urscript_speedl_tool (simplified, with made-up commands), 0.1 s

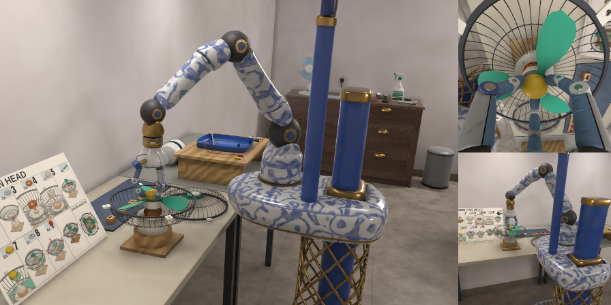R -211 517 1311, 0 100 0, -63 0 78, 39, tips 0 -27 148, 24 14 147, -24 14 147. Base. Camera 682, 1 28 96, 100 -4 0

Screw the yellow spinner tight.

speedl(in_tool([0.000, 0.000, 0.000, 0.00, 0.00, 0.00]), a=5)
rq_move(217)
set_thumb([0.000, 0.139, -0.083])
set_index([-0.168, -0.095, -0.128])
set_middle([0.168, -0.100, -0.128])
set_base([0.000, 0.000, 0.00])
